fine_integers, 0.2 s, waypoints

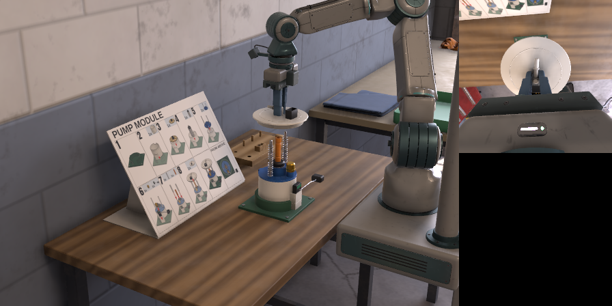R 413 78 274, 1 0 -100, 3 -100 0, 14. Base. Camera -380 1515 808, 51 -77 -37, -83 -55 -1
41253,7829,27418,31409,434,187,1394,0,0,0

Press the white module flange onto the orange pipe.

40756,9407,25646,31348,2070,187,0,19,-2,-1
